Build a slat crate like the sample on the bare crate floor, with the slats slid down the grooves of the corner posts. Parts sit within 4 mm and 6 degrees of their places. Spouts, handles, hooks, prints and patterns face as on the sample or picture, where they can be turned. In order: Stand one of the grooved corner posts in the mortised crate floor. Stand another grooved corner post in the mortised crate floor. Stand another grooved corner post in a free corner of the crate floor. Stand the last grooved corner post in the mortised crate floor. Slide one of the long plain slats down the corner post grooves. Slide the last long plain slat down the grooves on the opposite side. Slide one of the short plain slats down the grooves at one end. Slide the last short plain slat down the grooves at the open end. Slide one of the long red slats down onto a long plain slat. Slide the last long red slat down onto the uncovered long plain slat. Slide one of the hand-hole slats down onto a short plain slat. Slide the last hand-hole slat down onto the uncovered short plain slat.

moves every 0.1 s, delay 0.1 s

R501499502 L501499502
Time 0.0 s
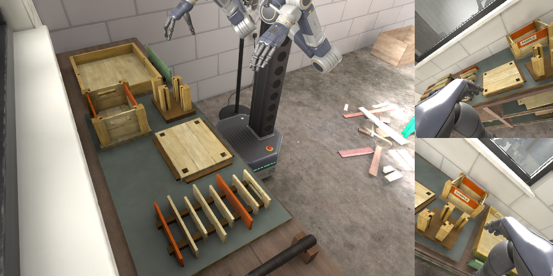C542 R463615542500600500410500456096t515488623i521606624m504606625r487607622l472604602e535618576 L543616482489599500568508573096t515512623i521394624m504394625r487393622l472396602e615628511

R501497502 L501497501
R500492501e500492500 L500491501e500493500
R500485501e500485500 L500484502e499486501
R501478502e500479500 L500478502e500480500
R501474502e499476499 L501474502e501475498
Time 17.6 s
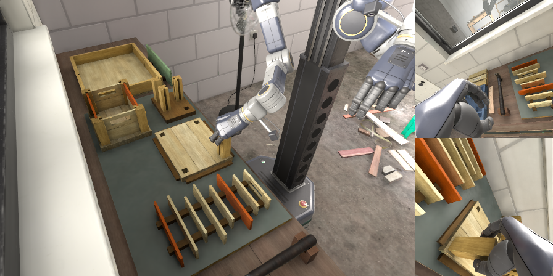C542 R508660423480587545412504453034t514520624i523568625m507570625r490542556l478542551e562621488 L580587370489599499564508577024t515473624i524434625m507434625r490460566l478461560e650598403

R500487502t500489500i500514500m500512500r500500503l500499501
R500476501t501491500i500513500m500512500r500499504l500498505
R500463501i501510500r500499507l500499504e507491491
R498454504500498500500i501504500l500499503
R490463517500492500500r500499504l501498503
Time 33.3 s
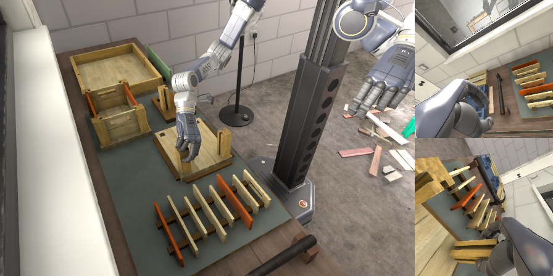C542 R475658402465591476550497414028t511524624i523566625m506567625r490543556l478541551e504622507 L580587370489599499564508577024t515473624i524434625m507434625r490460566l478461560e650598403

hold
R500510504501501499500
R500514504
R501518505501501499500
R501522506
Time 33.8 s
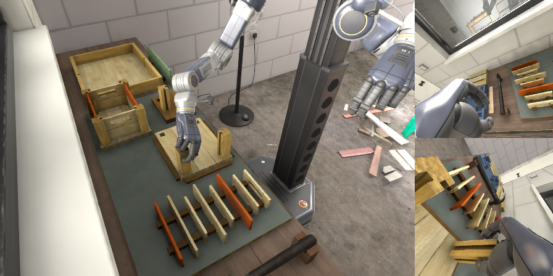C542 R475659402464590475549496413028t510524624i523566625m506567625r490543556l478541551e504622507 L580586371489599499564508577024t515473624i524434625m507434625r490460566l478461560e650598404

R501526506502501498500
R501529506503502498500
R501527506
R501523506
R500514505
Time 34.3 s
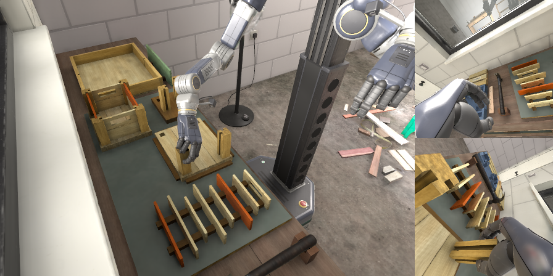C542 R475660402463590475547495412028t510524623i523565625m506567625r490543556l478541551e506623508 L580586371488599499564508577024t515473624i524434625m507434625r490460566l478461560e650598404

R499505504
R499503503
hold
hold
hold
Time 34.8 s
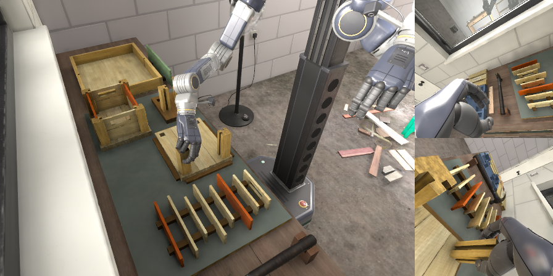C542 R475660403465591477547496412028t511524624i523566625m507567625r490543556l478541551e505623507 L580587370489599499564508577024t515473624i524434625m507434625r490460566l478461560e650598403

R500508504501501499500
R501513505501502499500
R501518506
R501522507502502499500
R501523507
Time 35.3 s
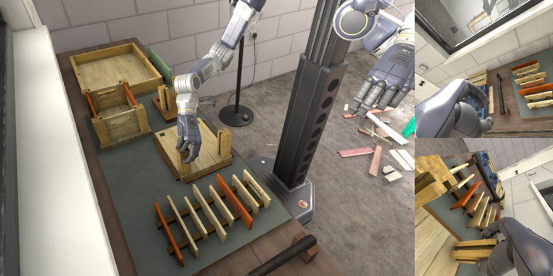C542 R475660403463590476545495411028t510524624i523566625m507567625r490543556l478541551e506623508 L580586371488599499564508577024t515473624i524434625m507434625r490460566l478461560e650598404

R501521506
R500512504
R499503503
R499501503
hold
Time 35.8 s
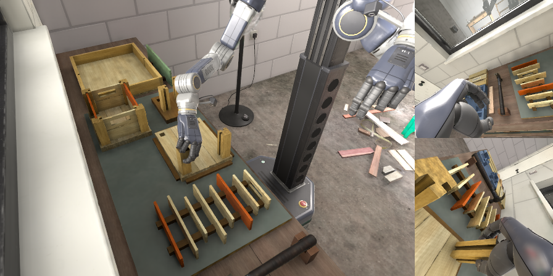C542 R475660403465591478545496411028t511524624i524566625m507567625r490542556l478541551e506623508 L579587370489599499564508577024t515473624i524434625m507434625r490460566l478461560e650598403

hold
hold
R500501503t503511498i499494499m499494499
R500499502t501504500i500498500m500498500
Rt500499500i500501500m500501500
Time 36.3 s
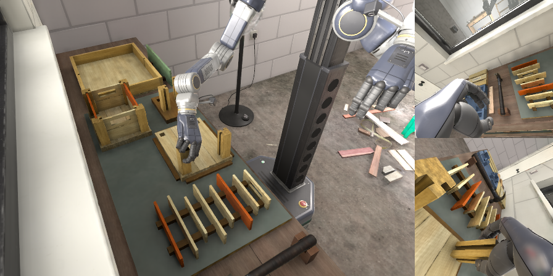C542 R475660403465591479545496411029t511523624i524567626m506568625r490542556l478541551e505623508 L580587370489599499564508577024t515473624i524434625m507434625r490460566l478461560e650598404

Rt500498500i500502500m500502500
R500498502t500497500i500503500m500503500
R500496502t500496500i500504500m500504500
R500487502t502488500i500513500m500513500r500500503l500500503
R500476501t503490500i500513500m500513500r500499504l500499503
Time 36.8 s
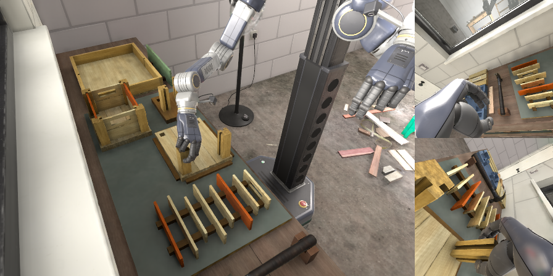C542 R475657403465591479545497411041t511517624i524573626m507574625r490542556l478541551e505623507 L580587370489599499564508577024t515473624i524434625m507434625r490460566l478461560e650598404

R500462502r500498507l501498506
R500454506t502498500r500499504l500499504
R498462522r500500504l500500503e492497510
R496477540500500501500r500500502l500500502
R494490551t501500500i500501500r500500502
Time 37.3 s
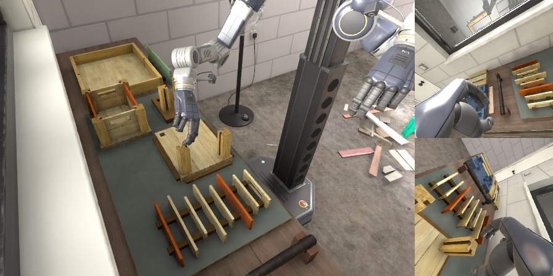C542 R474638412464591479545497411058t514510624i524583626m507584625r490541564l478540557e502622512 L580587370489599499564508577024t515473624i524434625m507434625r490460566l478461560e650598404

R493498555500500501500r500500502
R493501556r500500502l500500501
R494502555501499501500r500499501
R494503555501499501500r500499501
R494503555500500501500l501500501
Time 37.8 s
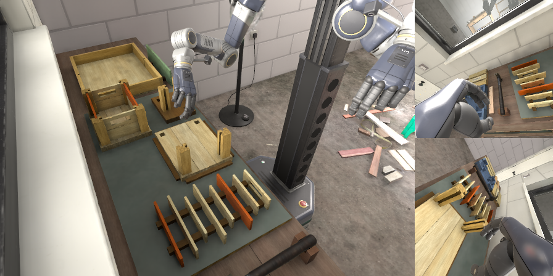C542 R469638442462590478545498411058t515510624i524583626m507584625r490540566l478540559e514630527 L580587370489599499564508577024t515473624i524434625m507434625r490460566l478461560e650598404

R493502556500500501500
R493502556
R493502556501500501500
R494502556
R494502556500500501500
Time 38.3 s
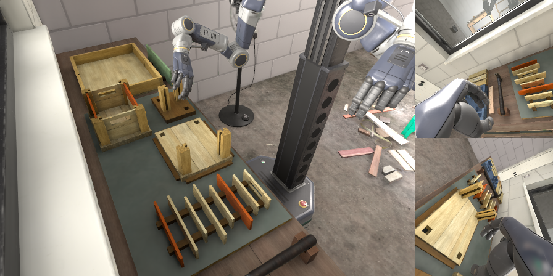C542 R465639473460589478545499411058t515511624i524583626m507584625r490540566l479539560e526634533 L580587370489599499564508577024t515473624i524434625m507434625r490460566l478461560e650598404

R493503556
R493503556501499501500
R493503555501499501500
R493504554500500501500
R494507551500500501500
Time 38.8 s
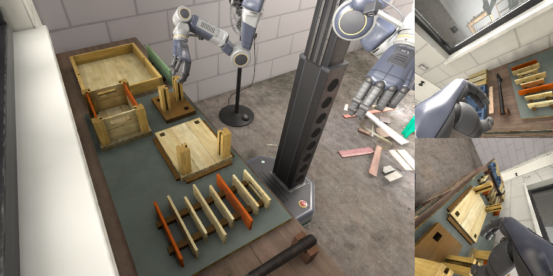C542 R460640502458588478546499411058t515511624i524583626m507584625r490540566l479539560e529634536 L580587370489599499564508577024t515473624i524434625m507434625r490460566l478461560e650598404

R496512538
R497515523
R499511511
hold
hold
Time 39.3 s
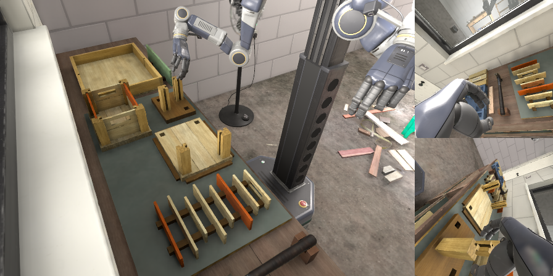C542 R458645514458588478546500411058t515511624i524583626m507584625r490540566l479539560e529634537 L580587370489599499564508577024t515473624i524434625m507434625r490460566l478461560e650598404

hold
hold
hold
R500507501t500506500i500495500m500495500
R500516501500499500500
R501522501m500495500
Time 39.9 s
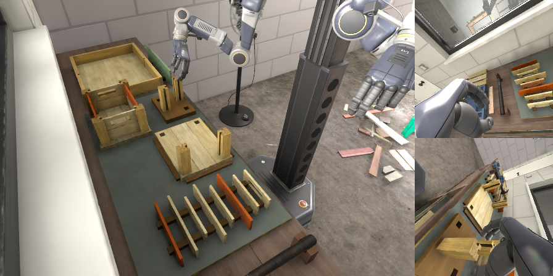C542 R458649514458588478547500412051t515514624i524580626m507580626r490540566l479539560e530635537 L580587370489599499564508577024t515473624i524434625m507434625r490460566l478461560e650598404

R501523501t500504500i500495500m500495500
R501520501t500504500i500495500m500495500
R500515501i500494500m500495500
R500509501t500503500i500494500m500495500
R501504501t500503500i500494500m500495500
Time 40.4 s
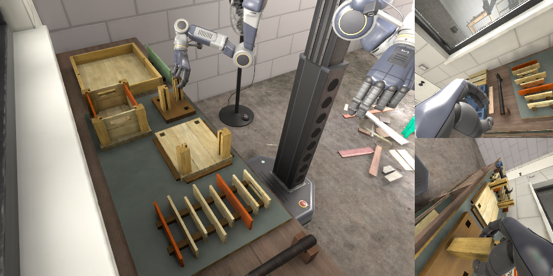C542 R458659514458588477547500412038t515519624i524572626m507573625r490540566l479539560e534635535 L580587370489599499564508577024t515473624i524434625m507434625r490460566l478461560e650598404

Rt500504500i500494500m500495500
Rt500504500i500493500m500495500
Rt500499500i500499500m500494500
R500498500t500503499i500497499m500498499
R500491501t501510498i499495498m500497498r500500498l500500498
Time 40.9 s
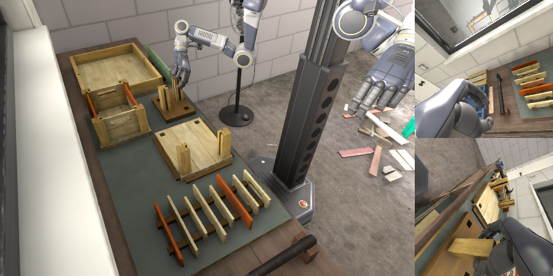C542 R458659514458588478547500412033t515519624i524568626m507567626r490540566l479539560e534635535 L580587370489599499564508577024t515473624i524434625m507434625r490460566l478461560e650598404

R501481500t501516497i499493498m499496498r500500497
R503470496t501516497i499493498m499495498l500500497
R506466490i499492498m499494498r500500497
R513476476m500494498r500500497l501501498
R520489463500499500500r500500497l501501498
